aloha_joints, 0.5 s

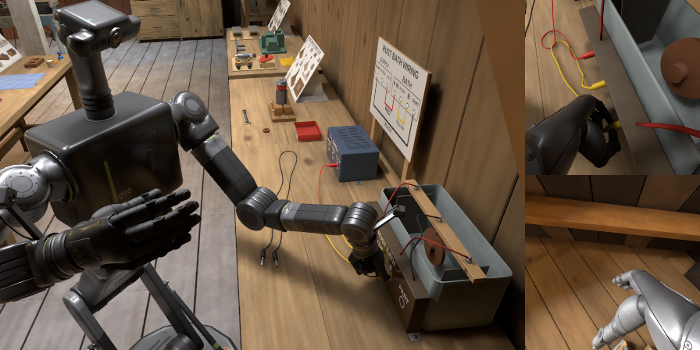R joints 51 83 -38 133 -34 -10 -160, 402 -180 522, 25 96 9, 86 -26 43, 96, tips 15 -12 123, 21 106 124, 4 106 125, -13 107 122, -28 104 102. L joints 41 3 -2 70 -15 -103 139, 594 290 46, 59 -11 -80, 57 -65 51, 1, tips 17 -35 106, 18 -57 108, 7 -46 63, -10 -43 55, -22 -42 50. Torso joints 358. Base. Camera 767 -456 840, -50 67 -55, 82 58 -3
[0.714, 0.045, -0.034, 1.220, -0.258, -1.789, 2.435, 0.01, 0.017, -0.035, 0.106, 0.018, -0.057, 0.108, 0.007, -0.046, 0.063, -0.010, -0.043, 0.055, -0.022, -0.042, 0.050, 0.894, 1.451, -0.656, 2.328, -0.588, -0.183, -2.798, 1.00, 0.015, -0.012, 0.123, 0.021, 0.106, 0.124, 0.004, 0.106, 0.125, -0.013, 0.107, 0.122, -0.028, 0.104, 0.102, 0.358, 0.000, 0.000, 0.000]

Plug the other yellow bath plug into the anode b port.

[0.690, 0.046, -0.045, 1.259, -0.263, -1.785, 2.426, 0.00, 0.019, -0.047, 0.100, 0.022, -0.044, 0.101, 0.007, -0.046, 0.062, -0.011, -0.043, 0.056, -0.022, -0.042, 0.050, 0.887, 1.451, -0.650, 2.327, -0.596, -0.182, -2.790, 1.00, 0.015, -0.012, 0.123, 0.021, 0.106, 0.124, 0.004, 0.106, 0.125, -0.013, 0.107, 0.122, -0.028, 0.104, 0.102, 0.358, 0.000, 0.000, 0.000]
